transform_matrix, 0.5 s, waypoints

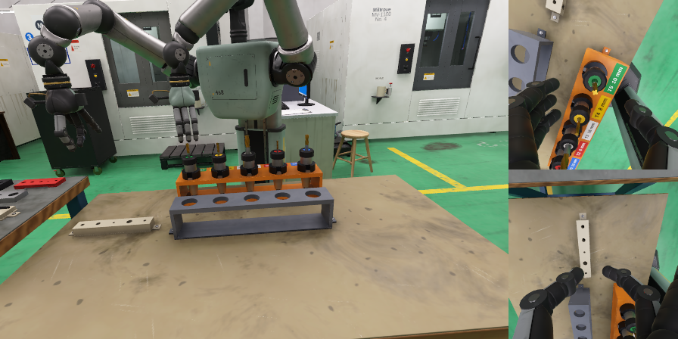R 597 -258 268, 0 1 -100, -87 -49 -1, 23, tips 0 -21 145, 23 103 129, 0 20 147, -23 103 129. L 361 -60 251, 1 -1 -100, -73 -69 0, 89, tips 0 51 145, 23 -51 147, 0 -56 147, -23 -51 146. Base. Camera 1060 501 450, -85 -39 -36, -40 91 -5
right matrix: 0.493 -0.870 0.003 0.597 -0.870 -0.493 0.011 -0.258 -0.008 -0.008 -1.000 0.268; gripper: 0.023; thumb: 0.000 -0.021 0.145; index: 0.023 0.103 0.129; middle: 0.000 0.020 0.147; ring: -0.023 0.103 0.129
left matrix: 0.685 -0.728 0.008 0.361 -0.728 -0.685 -0.008 -0.060 0.011 0.000 -1.000 0.251; gripper: 0.089; thumb: 0.000 0.051 0.145; index: 0.023 -0.051 0.147; middle: 0.000 -0.056 0.147; ring: -0.023 -0.051 0.146
base: 0.000 0.000 0.000

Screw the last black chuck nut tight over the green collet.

right matrix: 0.492 -0.871 0.008 0.597 -0.871 -0.492 0.011 -0.258 -0.006 -0.012 -1.000 0.268; thumb: 0.000 -0.022 0.145; index: 0.023 0.102 0.129
left matrix: 0.682 -0.731 0.005 0.400 -0.731 -0.682 -0.005 -0.005 0.007 0.000 -1.000 0.317; gripper: 0.091; thumb: 0.000 0.055 0.145; index: 0.023 -0.053 0.147; middle: 0.000 -0.054 0.147; ring: -0.023 -0.053 0.146
base: 0.000 0.000 -0.001
